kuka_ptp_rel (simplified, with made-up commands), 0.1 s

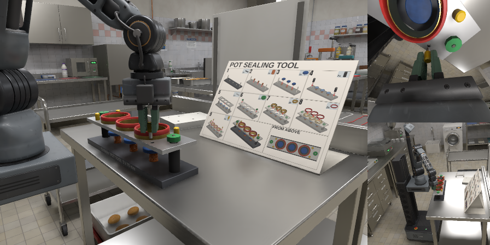R joints 51 10 119 0 51 -101, 296 -289 132, 0 0 -100, 77 -64 0, 13. Torso joints 519. Base. Camera 24 -754 273, 60 76 -24, 78 -62 -1

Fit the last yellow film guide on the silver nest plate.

PTP_REL {A1 -0.02, A2 0.45, A3 -0.18, A4 0.00, A5 -0.26, A6 0.02}
GRIP(7.6)
